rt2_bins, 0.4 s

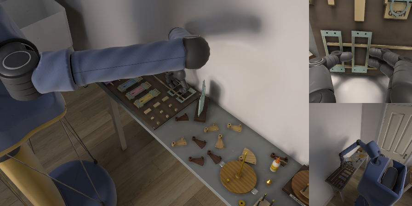R 778 -140 819, 0 -2 -100, -9 100 -2, 38, tips 0 -31 159, 15 29 160, -15 29 160. Base. Camera 58 -1063 2033, 34 56 -75, 82 -57 -5

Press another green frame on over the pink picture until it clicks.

0 110 140 146 128 128 128 217 128 129 127 128 127 128 128 126 128 128 128 128
